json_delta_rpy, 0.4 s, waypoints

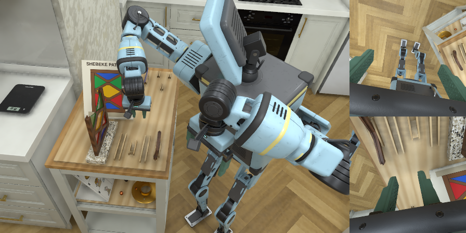R 313 -312 1077, -18 -18 -97, 70 -71 0, 34. L 402 141 1323, 1 -1 -100, 0 -100 1, 110. Base. Camera 773 402 1919, -48 -51 -71, -76 65 4

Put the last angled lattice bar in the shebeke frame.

{"right": {"position": {"x": -57.6, "y": 59.1, "z": -138.0}, "rotation": {"roll": 0.2, "pitch": 0.6, "yaw": -0.2}}, "left": {"position": {"x": 0.0, "y": 0.1, "z": 0.2}}, "base": {"forward": 0.1, "left": 0.2, "turn_left": 0.0}}
